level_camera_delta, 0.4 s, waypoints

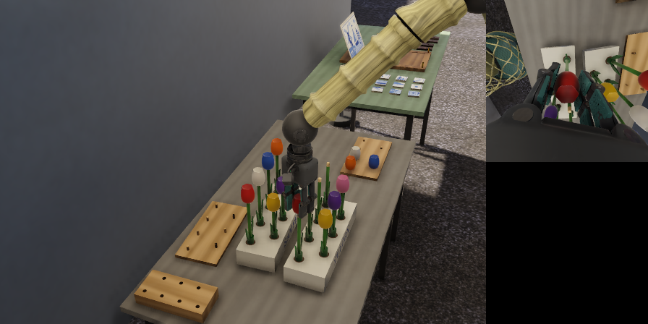R 107 789 1036, 0 100 0, -70 0 72, 36. Base. Camera 1043, -3 53 85, 100 5 0

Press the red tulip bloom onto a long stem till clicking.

R500510500500500500490 B500500500
